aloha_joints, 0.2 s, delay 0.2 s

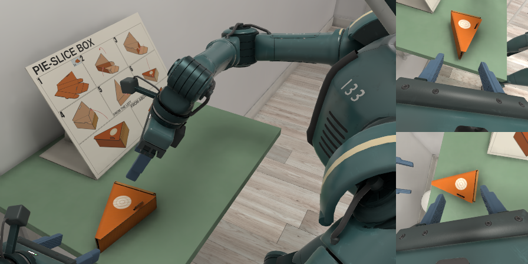R joints 80 9 -79 102 -126 93 72, 468 63 157, 47 14 -87, 27 -96 0, 70. L joints 38 36 -17 71 97 -98 99, 508 237 82, -5 -83 -56, -100 6 -1, 70. Torso joints 358. Base. Camera 171 562 635, 27 -77 -58, -94 -34 1
[0.667, 0.630, -0.297, 1.240, 1.691, -1.716, 1.734, 0.63, 1.391, 0.165, -1.375, 1.785, -2.207, 1.617, 1.253, 0.64, 0.358, 0.000, 0.000, 0.000]

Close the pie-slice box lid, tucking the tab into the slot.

done
